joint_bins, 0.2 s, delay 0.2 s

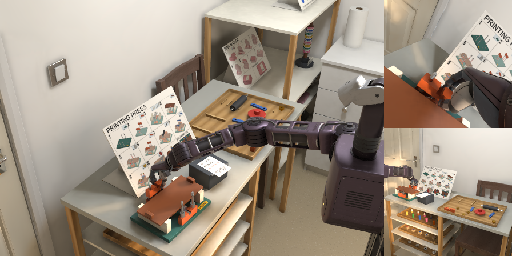R joints 78 17 -95 49 50 -54 71, 699 -126 83, 5 5 -100, 93 -36 3, 19, tips 13 23 105, 21 55 106, 5 55 105, -8 36 47, -18 35 43. Torso joints 638. Base. Camera 216 1029 1153, 24 -80 -55, -96 -29 0

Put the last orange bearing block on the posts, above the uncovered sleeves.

128 128 128 128 128 128 128 98 128 128 128 127 128 128 128 128 128 128 128 131 127 128 131 128 128 128 128
